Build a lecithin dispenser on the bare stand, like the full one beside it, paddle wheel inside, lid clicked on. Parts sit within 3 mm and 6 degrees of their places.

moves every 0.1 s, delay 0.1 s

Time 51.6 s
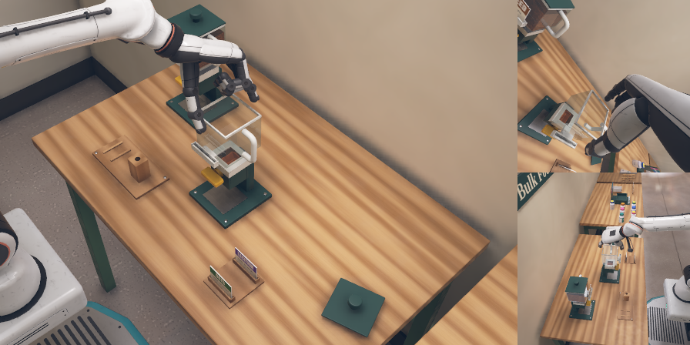C549 R488716479529590468578498563082t521496677i521636678m509562605r486557593l469556584e367651410

R513506458515530500500
R513517457516532499500l501499501
R511527458516531499500
R508533459515530499500
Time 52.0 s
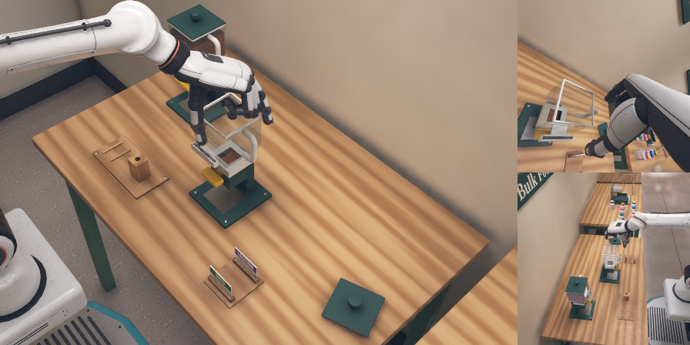C549 R493718464518596480596487525082t521496677i521636678m509562605r486557594l469556584e363652409

R507540459514530499500
R506543461514529499500
R505545461514529499500
R504547461514530499500
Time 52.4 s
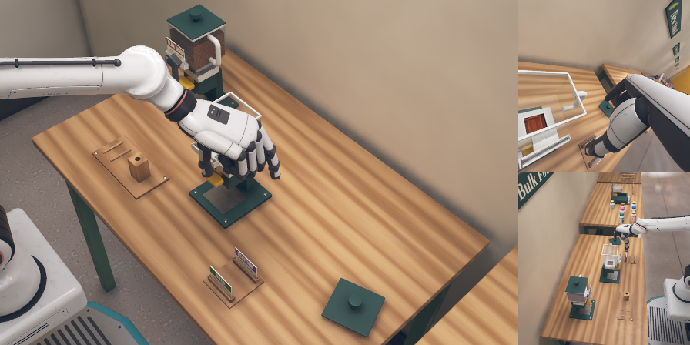C549 R496734448514599497597486478082t521496677i521636678m509562605r486557594l470555585e362652410

R503549462514529500500
R502549463513528500500
R502546469511524499500
R501540479507517499500
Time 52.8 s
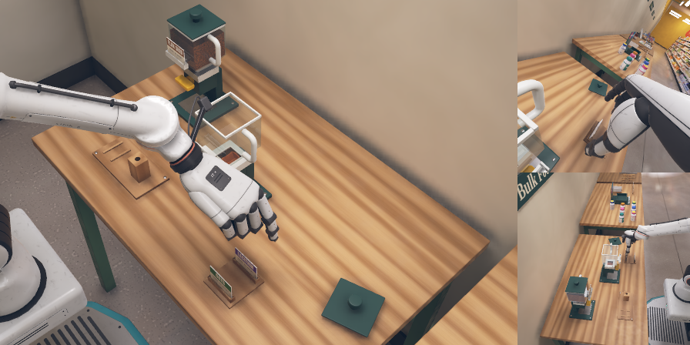C549 R497754432516598513578496438082t521496677i521636678m509562605r486557594l470555585e368651413

R500531489504510500500
R499522496
R499512499
R499506500
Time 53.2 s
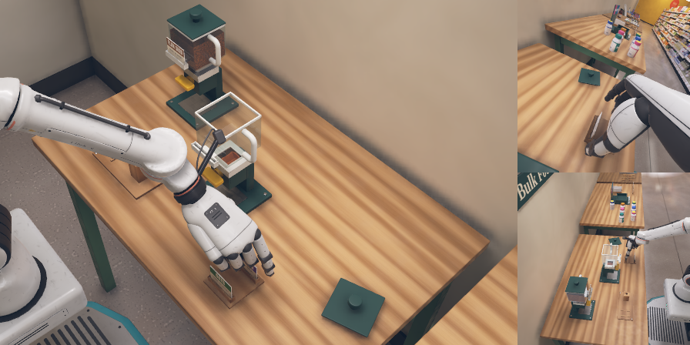C549 R498767426519596519567501426082t521496677i521636678m509562605r486557594l470555585e376651415

hold
hold
hold
hold
hold
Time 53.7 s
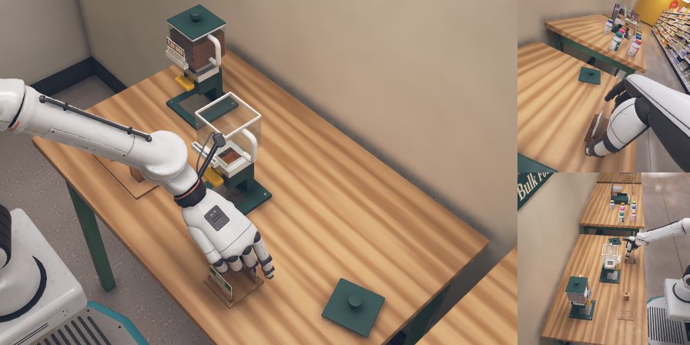C549 R498769426519597518567500426082t521496677i521636678m509562605r486557594l470555585e377651415

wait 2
R500502500t500506500i500496500
R500506500t500511500i500490500
R499511500t500512500i500490500
R499515500499500499500t500511500i500490500
R499515500t500510500i500490500
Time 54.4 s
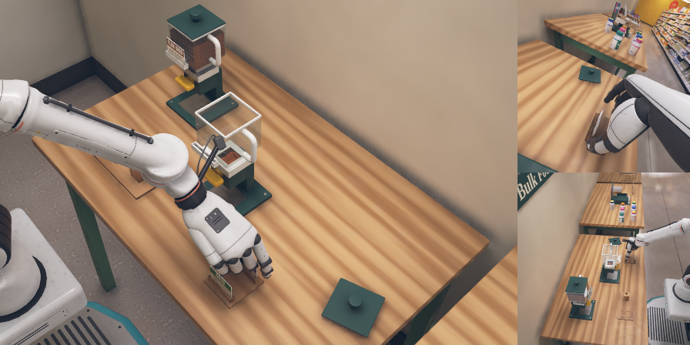C549 R498772427519597518567500426067t522506677i521627678m509562605r486557594l470555585e378651416

R499513500t500503500i501497500m500500499l500500499
R499508500i500501500m499500500
R500504500t500502500i500498500
Rt500507500i500492500m500500499r500501499
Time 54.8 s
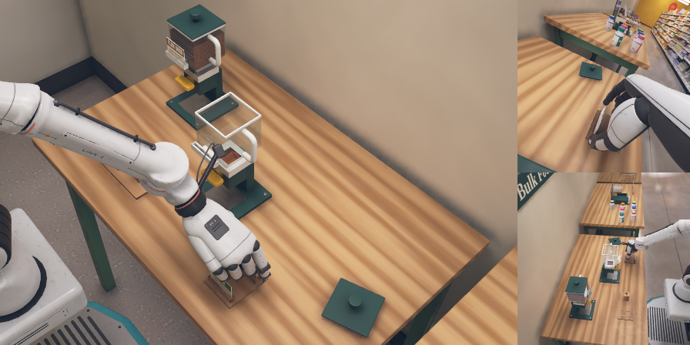C549 R498777426520597517567499426057t522513677i522621678m509562605r486557593l470555584e382652417

Rt500501500i500500499m501500500r500501500l501500500
Rt500502500i500499500
Rt500498500i500501500m500500501r500500501
Rt500502500i500497500
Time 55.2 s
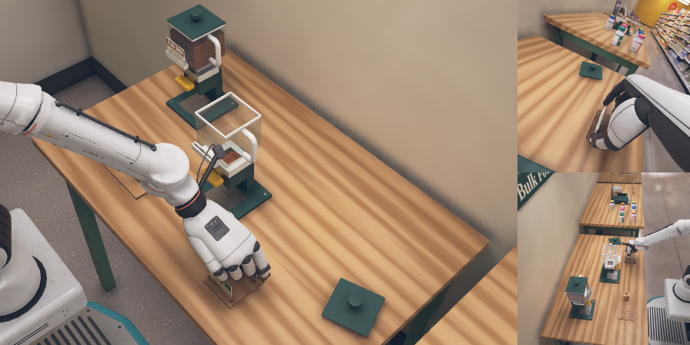C549 R498778427520597517567499426053t522516677i521618678m509562605r486557593l470555584e382652417

R499499499t500504500i500495500
Ri500495500
Rt500504500i500495500
Rt500504500i500495500
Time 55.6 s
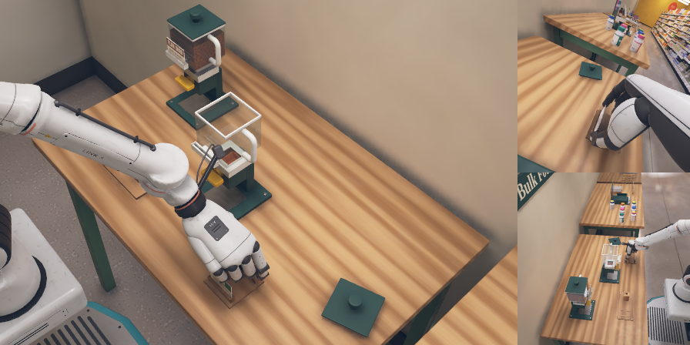C549 R498778426520597517567499426046t522520677i522612678m509562606r486557594l470555584e382652417

Ri500495500
Rt499500500i500499500
Rt500503500i500497500m500500497r500500498l500501498
Rm500499495r500500496l500501497
Rt500505499i500496499r500500496l501500496
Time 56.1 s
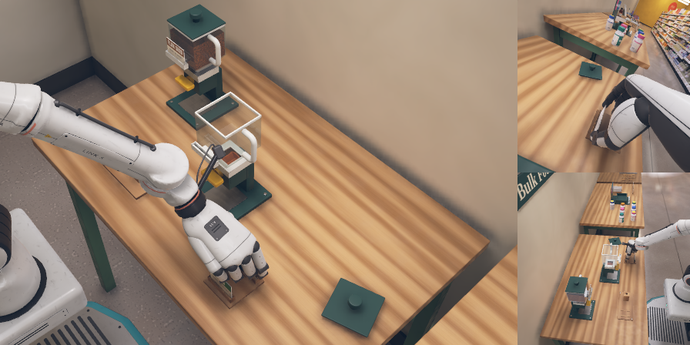C549 R498778426520597517567499426044t521521677i521610678m509562605r486557593l470555584e382652417

Rt500505499i500495499m500500496r500500496l500501496
Rm500501497r500501497
Rm500501497r500501497
hold
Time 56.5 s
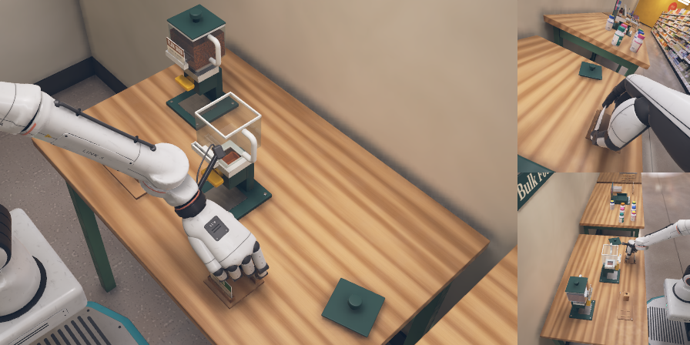C549 R498778426520597517567499426043t521522676i521609678m509562599r486557588l469557579e382652417

hold
R499498499
R499494500
R500488500
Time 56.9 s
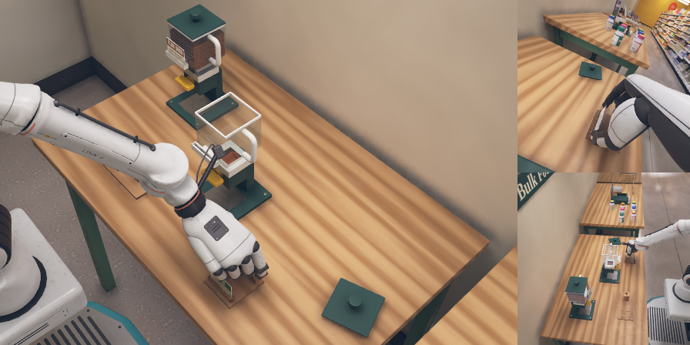C549 R498777426520597517567499426043t521522676i521609678m509562597r486558587l469557579e382652417

R500482501
R498474504
R495467508499500500500
R492458516498500499500
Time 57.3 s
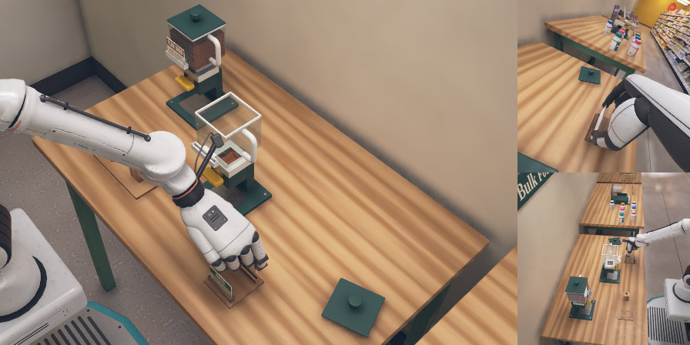C549 R497768427520597517567499425043t521522676i521609678m509562597r486558587l469557579e377651415

R489451522497500498500
R485447526497500498500
R482447527
R480448528499499500500
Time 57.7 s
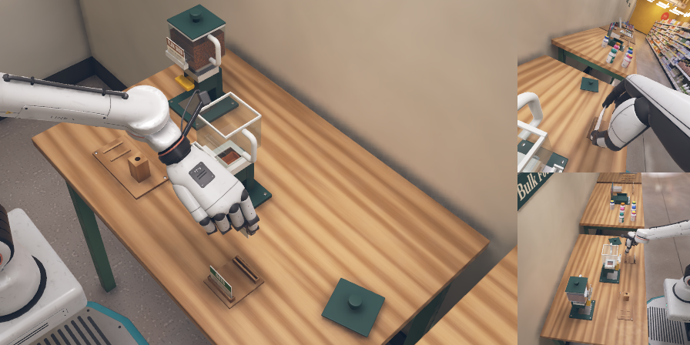C549 R492747437524596512566493425043t521522676i521609678m509562597r486558586l469557579e365651411

R478451528
R478454531
R479457536502499502500
R481468542503499503500
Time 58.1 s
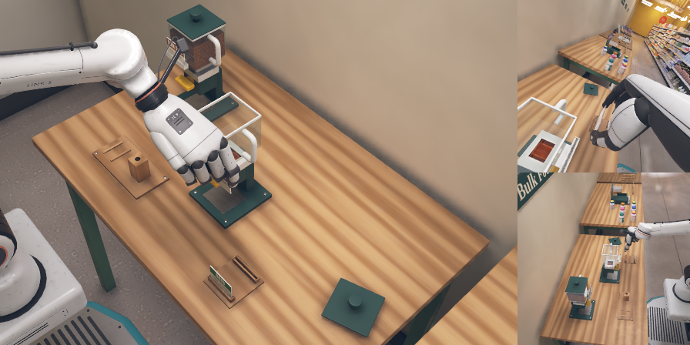C549 R483726449524596512566492425043t521522676i521609678m509562597r486558586l469557579e358653405

R483481545503499503500
R487499539503499503500
R490513529503499503500
R495518516
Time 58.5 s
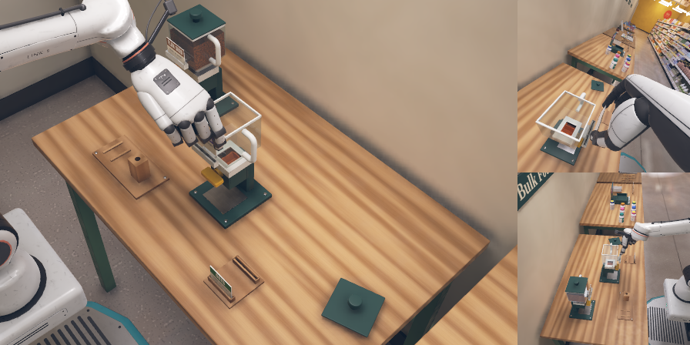C549 R476721467521597515567497426043t521522676i521609678m509562597r486558586l469557578e363652406

R498515505
R500509500
hold
hold
